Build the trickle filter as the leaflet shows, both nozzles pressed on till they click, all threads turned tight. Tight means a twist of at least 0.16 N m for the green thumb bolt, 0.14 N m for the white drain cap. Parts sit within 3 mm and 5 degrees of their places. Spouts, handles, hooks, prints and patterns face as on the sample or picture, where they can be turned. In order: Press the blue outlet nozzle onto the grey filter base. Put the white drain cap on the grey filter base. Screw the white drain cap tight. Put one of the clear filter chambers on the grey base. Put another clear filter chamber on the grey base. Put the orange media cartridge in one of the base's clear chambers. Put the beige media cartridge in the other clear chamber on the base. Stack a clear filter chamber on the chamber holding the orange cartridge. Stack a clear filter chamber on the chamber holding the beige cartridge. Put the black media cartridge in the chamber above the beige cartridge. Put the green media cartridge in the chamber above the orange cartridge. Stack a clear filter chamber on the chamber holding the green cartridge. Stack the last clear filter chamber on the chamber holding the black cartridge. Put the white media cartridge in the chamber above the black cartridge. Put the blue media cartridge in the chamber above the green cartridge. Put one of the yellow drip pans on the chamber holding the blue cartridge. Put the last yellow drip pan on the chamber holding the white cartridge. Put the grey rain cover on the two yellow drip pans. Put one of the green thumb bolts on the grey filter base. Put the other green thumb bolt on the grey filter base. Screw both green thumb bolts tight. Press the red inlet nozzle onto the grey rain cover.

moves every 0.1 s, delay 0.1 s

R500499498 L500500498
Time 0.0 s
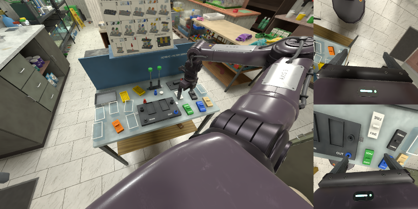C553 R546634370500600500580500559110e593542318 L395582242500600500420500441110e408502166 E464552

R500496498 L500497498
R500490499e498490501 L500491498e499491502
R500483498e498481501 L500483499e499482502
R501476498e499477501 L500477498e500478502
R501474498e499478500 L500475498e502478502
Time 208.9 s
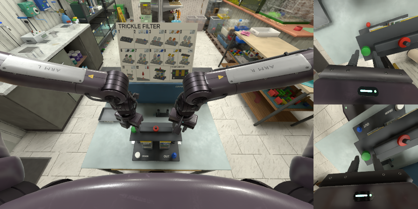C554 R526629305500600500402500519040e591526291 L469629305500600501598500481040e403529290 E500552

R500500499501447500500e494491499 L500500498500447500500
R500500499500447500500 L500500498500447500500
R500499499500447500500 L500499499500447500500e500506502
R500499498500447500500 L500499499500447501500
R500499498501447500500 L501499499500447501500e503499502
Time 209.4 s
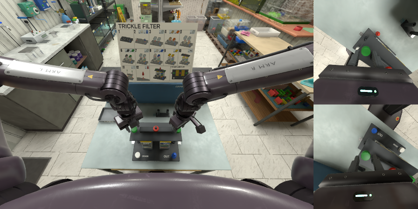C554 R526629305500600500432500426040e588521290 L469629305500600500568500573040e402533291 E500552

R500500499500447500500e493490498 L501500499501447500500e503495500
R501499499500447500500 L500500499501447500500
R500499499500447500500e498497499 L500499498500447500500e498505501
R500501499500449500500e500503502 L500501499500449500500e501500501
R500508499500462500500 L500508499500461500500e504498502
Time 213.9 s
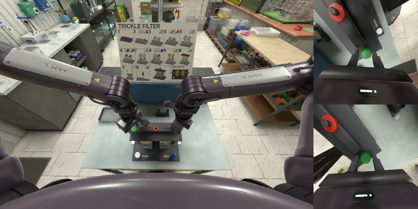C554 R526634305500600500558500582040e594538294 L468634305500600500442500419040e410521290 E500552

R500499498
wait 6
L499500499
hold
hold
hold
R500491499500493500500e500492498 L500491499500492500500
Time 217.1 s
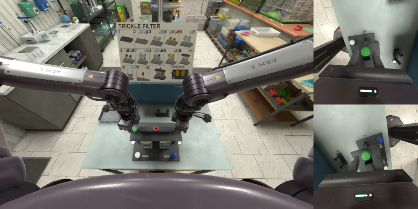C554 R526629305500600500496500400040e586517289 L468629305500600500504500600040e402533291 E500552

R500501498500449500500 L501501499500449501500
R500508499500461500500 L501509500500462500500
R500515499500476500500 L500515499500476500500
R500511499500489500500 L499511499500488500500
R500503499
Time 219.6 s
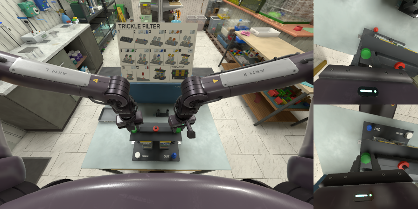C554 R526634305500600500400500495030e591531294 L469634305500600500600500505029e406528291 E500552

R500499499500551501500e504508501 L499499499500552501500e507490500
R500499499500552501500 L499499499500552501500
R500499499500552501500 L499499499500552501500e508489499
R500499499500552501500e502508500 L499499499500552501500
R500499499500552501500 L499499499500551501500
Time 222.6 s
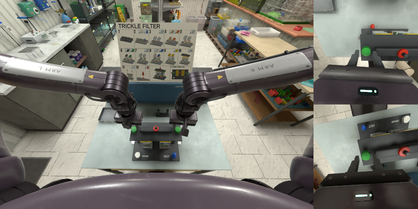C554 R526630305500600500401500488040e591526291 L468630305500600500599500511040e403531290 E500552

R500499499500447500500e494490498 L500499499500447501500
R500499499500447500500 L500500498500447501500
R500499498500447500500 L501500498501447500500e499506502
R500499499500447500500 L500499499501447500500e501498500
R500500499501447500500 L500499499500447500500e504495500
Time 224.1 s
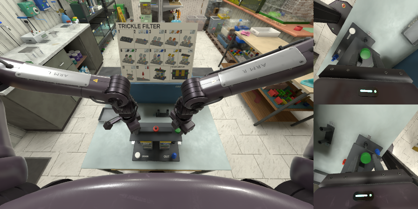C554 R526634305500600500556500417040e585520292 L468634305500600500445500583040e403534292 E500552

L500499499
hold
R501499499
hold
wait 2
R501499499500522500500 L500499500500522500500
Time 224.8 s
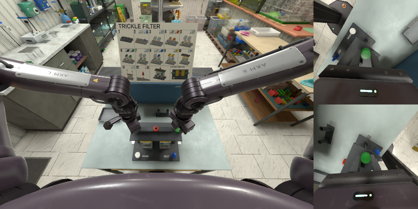C554 R526634305500600500556500417030e585520292 L469634305500600500445500583029e403534292 E500552

R501499499500544500500 L500499500500544500500
R501499499500551500500 L500499500500552500500e503490499
R501499499500552500500 L500499499500552500500
R501499499500552500500 L500499499500552500500
R501499499500552500500e505509502 L500499499500552500500e505491499
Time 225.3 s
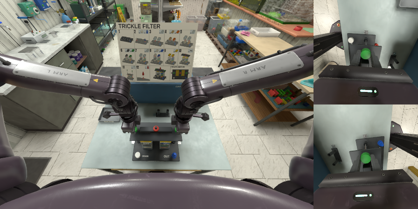C554 R526634305500600500477500403030e589526293 L469634305500600500523500597029e405531292 E500552

R501499498500552500500 L500499499500552500500
R501499498500551500500 L500499499500552500500
R501499498500551500500e504508501 L499499499500551500500e506490499
R501499498500552500500 L499499499500552500500
R500499498500552500500 L499499499500552500500
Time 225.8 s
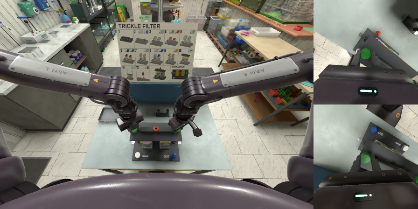C554 R526634305500600500406500466030e591531294 L469634305500600500594500534029e407525291 E500552

R500499498500552500500e504508501 L499499499500551500500e508491499
R500499498500552501500 L499499499500552500500
R500499498500551501500 L499499499500552500500e503497500
R500499498499551501500 L499499499500552500500e500502501
R500499498500552501500 L499499499500552500500
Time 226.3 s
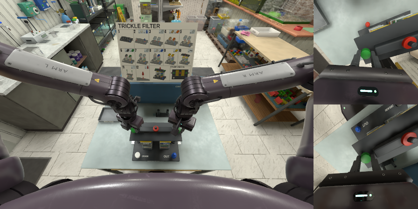C554 R526634305500600500419500559030e593535294 L469634305500600500580500440029e409522290 E500552

R500499498500552500500e502507501 L499499499500552500500e500500501
R500499498500552500500 L499499499500551500500e498503501
R499499498500552500500e500503501 L498499499500551500500
R499499499500551500500e498496500 L499499499500552500500e501500500
R499499499500551500500e499497500 L498499499500552500500e499503501
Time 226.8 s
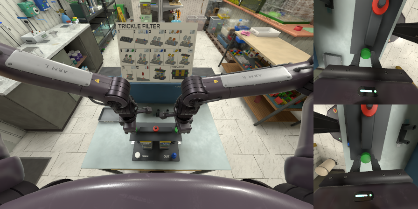C554 R526634305500600500506500600030e593537294 L468634305500600500494500400029e409522290 E500552

R500499499500548500510 L498499499499548500510
R500499499500530500500 L499499500500529501500
R500499499500510500500 L499499500500510501500
hold
hold
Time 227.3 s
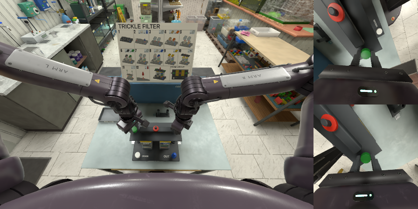C554 R526635305500600500558500582040e594539295 L468634305500600500441500419039e410522290 E500552

hold
R499498499500499500500 L500498498500498500500
R500491498500492500500 L500491498500492500500
R500484498500483500500e498480495 L500485498500483500500
R500488499500468500500e495475495 L500488498501467500500
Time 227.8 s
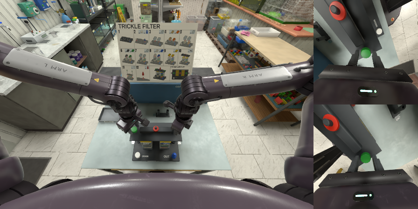C554 R526632305500600500550500586040e593535293 L468632305500600500449500414039e408520289 E500552

R500495499500454500500e495484497 L500495499501454500500
R500499499500448500500e496491499 L499500499500448500500
R500500499500447500500 L500501500500447500500
R500500499501447500500 L501499500500447500500
R500500499501447500500 L500499498500447500500e497508502
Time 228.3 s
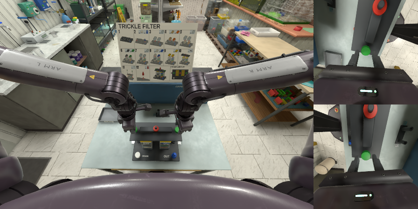C554 R526630305500600500464500593040e592529292 L468630305500600500536500407039e405525290 E500552

R500499499500447500500 L500499498501447500500
R500499498500447500500 L500500498501447500500
R499499499500447500500 L500500499500447500500
R500499499501447500500 L500499499500447500500e499507502
R500500499501447500500 L500499499500447500500
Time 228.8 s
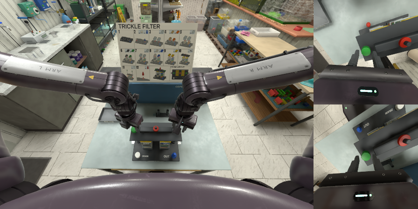C554 R526630305500600500402500519040e590525292 L468630305500600500598500481039e403530290 E500552

R500500499500447500500e494492499 L500500499500447501500
R501499499500447500500 L500500499500447501500
R500499499500446500500e494490497 L500499498501447500500e499506502
R500499498500447500500 L500499499501447500500
R500499498500447500500 L500499499500447500500e500504501
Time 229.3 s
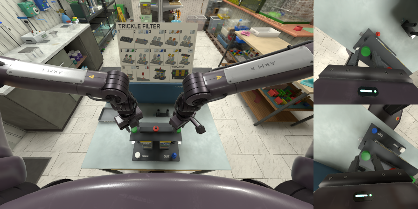C554 R526630305500600500433500426040e587520290 L468630305500600500568500573039e402534291 E500552

R500500499500447500500 L500500498500447500500e503496500
R500500499500447500500 L500500499501447500500
R500499499500447501500e501502501 L501499499501447500500e500503502
R500501498500449500500e504508504 L500500499500449500500
R501508499501462500500 L500508499500462500500
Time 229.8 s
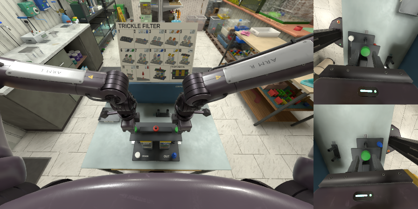C554 R526630305499600500526500404040e586519290 L468630306500600501474499597039e402534291 E500552

R500514499501476500500 L500515499500476500500
R500511499500488500500 L500511499500488500500
hold
hold
R500499498500500500460 L501499498500500500460
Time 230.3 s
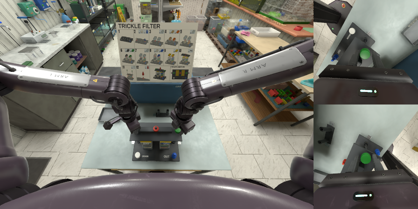C554 R526634305500600500556500417040e585520291 L468634305500600500445500583039e402538292 E500552

hold
hold
hold
hold
hold
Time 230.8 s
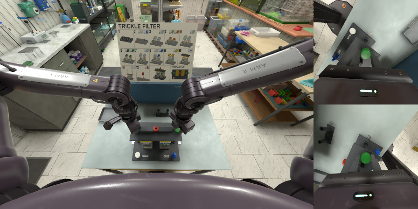C554 R526634305500600500556500417030e585520292 L469634305500600500445500583029e402538292 E500552

R500500499500504500500 L499499499500504500500
R500500499500522500500 L499500499500522500500
R500500499500542500500 L499500499500542500500e503493500
R500500499500550500500 L499500499500551500500
R500500499500552500500e505509502 L499500499500552500500
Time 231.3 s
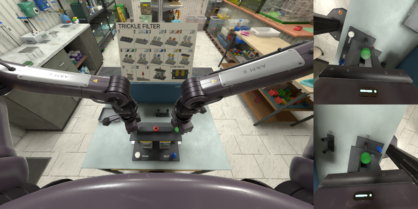C554 R526635305500600500516500401030e587524293 L468634305500600500484500599029e402536292 E500552

R500500499500552500500 L499500499500551500500e506492500
R500500499500551500500 L499500499500551500500
R500500499500551500500 L499500499500552500500
R500500499500552500500 L499500499500552501500e506491500
R500500498500552500500e505508501 L499500499500552501500
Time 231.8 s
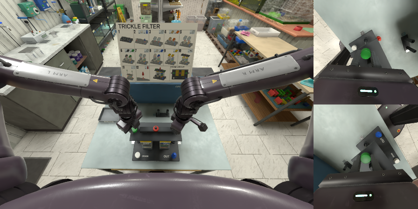C554 R526634305500600500427500432030e589529294 L468634305500600500574500568029e404531292 E500552

R500500498500552501500 L499500499500551500500
R500500498499551501500 L499500499500551500500
R500500498499551501500e504508501 L499500499500552501500e507490500
R500500498500552501500 L499500499500552501500
R500500498500552501500 L499500499500552500500
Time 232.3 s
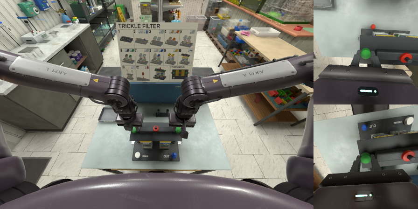C554 R526634305500600500403500524030e592533294 L469634305500600500597500476029e407526291 E500552

R500500498500552501500 L499500499500552500500e507490499
R500500499500551501500 L499500499500551501500
R500500499500551501500e503507500 L499500499500551500500
R500500499500552500500 L499500499500552500500e501500500
R500500499500552500500 L499500499500552500500
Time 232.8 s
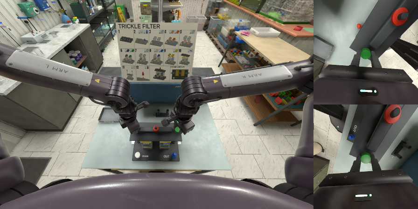C554 R526634305500600500466500594030e593537295 L469634305500600500533500406029e409522290 E500552

R500500499500552500500e500498500 L499500499500552500500
R500500499500552500500e498494500 L499500499500552501500e500503502
R500500499500548500510 L499500499500548501511
R500500499500530500500 L499500499500530500500
hold
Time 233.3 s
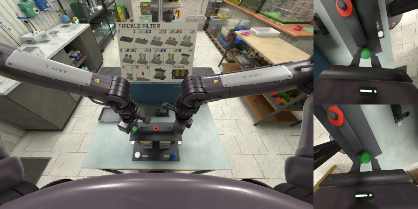C554 R526634305500600500555500584030e594538294 L469634305500600500445500417029e409522290 E500552

hold
R500499499500500500500
L500499499500500500500
hold
L500499499
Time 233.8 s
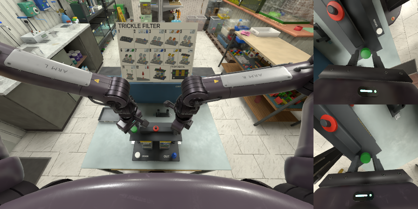C554 R526634305500600500558500582040e594538294 L468634305500600500442500419040e409522290 E500552

hold
hold
R499491499500492500500 L500491499500492500500
R499484499500482500500e498481496 L500483499500482500500
R500488498500467500500e495475495 L500487498500467500500
R500495498500454500500e495483497 L500496498500454500500
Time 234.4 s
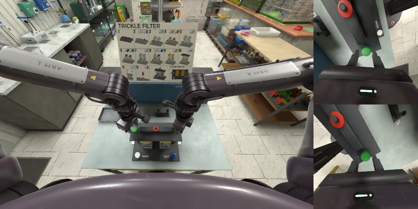C554 R526630305500600500532500595040e593532293 L468630305500600500467500405040e407521288 E500552

R500499499500448500500e496491499 L500500499500448500500
R500500500500447500500 L500500500501447500500
R500500500500447500500 L500500500501447501500
R500500499501447500500 L500500498500447500500
R501499498501447500500 L500499498500447500500
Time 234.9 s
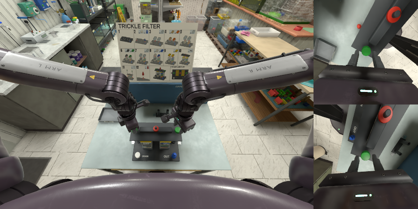C554 R526630305500600500438500578040e591528292 L468630305500600500562500422040e404527290 E500552

R500499498500447500500 L500499498500447500500e498507502
R499499498500447500500 L500500499501447500500
R500500499501447500500 L500499499501447500500
R500500499501447500500e495491498 L500500499500447500500
R500499499500447500500 L501500499500447500500e500506502
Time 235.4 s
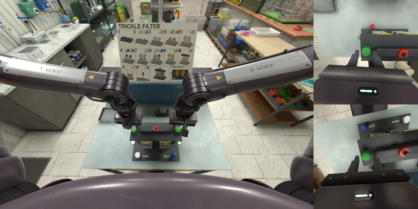C554 R526630305500600500401500488040e589524291 L468630305500600500599500511040e402531291 E500552

R500499499500447500500 L500499498500447500500
R501499499500447500500 L500499498500447500500
R500499498500447500500e494491498 L500500499500447500500e500507502
R500500498500447500500 L500500499500447501500e503495501
R500500499500447500500 L500499499501447501500
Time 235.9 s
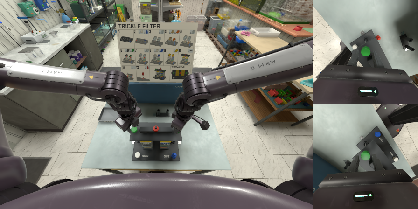C554 R526630305500600500458500409040e586518290 L468630305500600500542500591040e402533291 E500552

R501499499500447500500e498497500 L501499499501447500500e500502501
R500499499501447500500e504506502 L500500498500447500500
R500501499500450500500 L500501498500450500500e502496500
R500509499500462500500 L500508499500462500500
R500514499500475500500 L500514499500476500500
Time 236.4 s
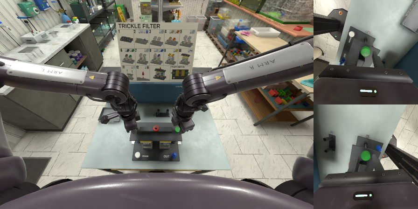C554 R526632305500600500546500411040e585518291 L468631306499600500454500589040e402533291 E500552

R500511499500488500500 L500511499500488500500
hold
hold
R501499498500500500460 L501499498500500500460
hold
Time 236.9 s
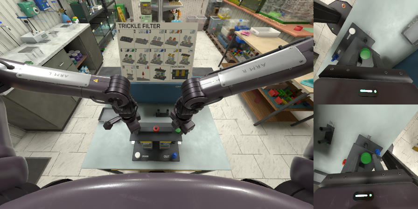C554 R526635305500600500556500417040e584520292 L468634305499600500445500583040e403535292 E500552

R500499499
hold
hold
hold
R500499499500504500500 L499499499501504500500
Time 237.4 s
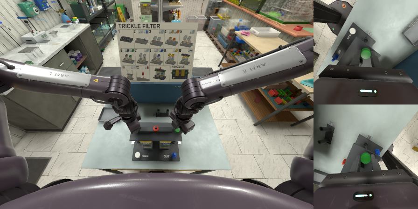C554 R526634305500600500556500417030e584520292 L469634305500600500445500583030e403535292 E500552

R500499499500522500500 L499499499501522500500e504495500
R500499499500541500500 L499499499500541500500
R500499499500549500500 L499499499500549500500e506492500
R500499499500551500500 L499499499500551500500
R500499499500551500500 L499499499500552500500e506489499
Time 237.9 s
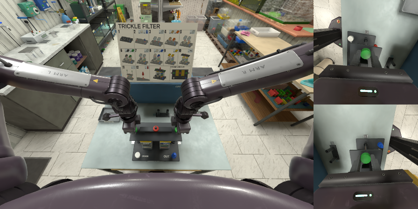C554 R526635305500600500488500401030e587524293 L468635305500600500512500599030e404532292 E500552

R500499499500551500500 L499499499500552500500
R500499499500551500500 L499499499500552501500
R500499499500551500500e504509502 L499499499500551501500
R500499499500551500500 L499499499500551500500
R500499499500551500500e504507501 L499499499500552500500e507490499
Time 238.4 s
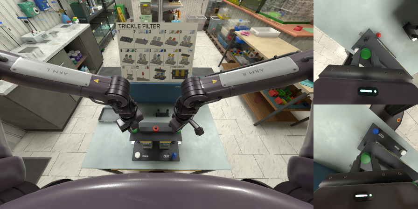C554 R526635305500600500411500455030e590530294 L469635305500600500589500546030e406528291 E500552

R500499499500551500500 L499499499500552501500
R500499499500551500500 L499499499500552500500
R500499499500551501500e504508500 L499499499500551500500e507490499
R500499499500551501500 L499499499500551500500
R500499499500551501500 L499499499500551500500e501500500
